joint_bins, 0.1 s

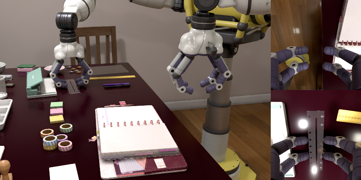R joints 104 31 -124 74 -70 69 57, 840 -361 753, -1 0 -100, -93 37 1, 49, tips 29 -37 211, 29 37 211, -29 37 211, -29 -37 211. L joints 110 45 -110 99 -74 82 19, 700 340 889, -3 -4 -100, 86 -51 0, 48, tips 29 36 211, 29 -37 210, -29 -37 210, -29 37 210. Torso joints 544. Camera 1571 992 1267, -62 -71 -34, -76 65 1

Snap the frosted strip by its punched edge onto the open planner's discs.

127 128 127 127 128 127 127 61 128 128 128 128 128 128 128 128 128 128 128 128 128 128 128 128 128 128 128 60 128 128 128 128 128 128 128 128 128 128 128 128 128
